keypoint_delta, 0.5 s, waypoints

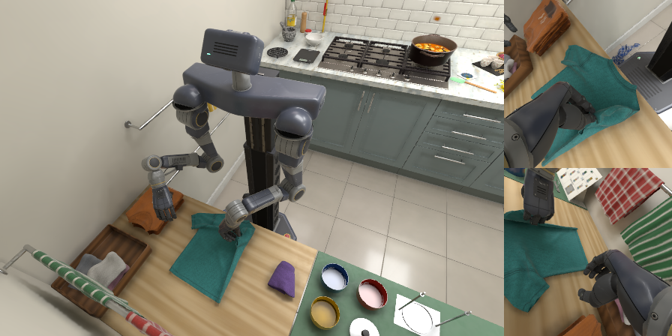R -403 946 592, 3 100 -8, 32 -8 -94, 30, tips 15 24 124, 21 69 125, 4 69 126, -12 70 122, -28 72 109. L -130 1039 532, 30 94 -15, 85 -34 -41, 0, tips 15 -38 126, 21 -51 126, 5 -50 125, -12 -47 121, -28 -49 109. Base. Camera 1899, -4 75 66, 100 6 0

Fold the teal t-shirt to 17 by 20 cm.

R500500500498501504501500496t500500500i500500500m500500500r500500500l500500500 L462516519516491491517494491t504467485i498519492m500508496r500500500l500500500 B500500500
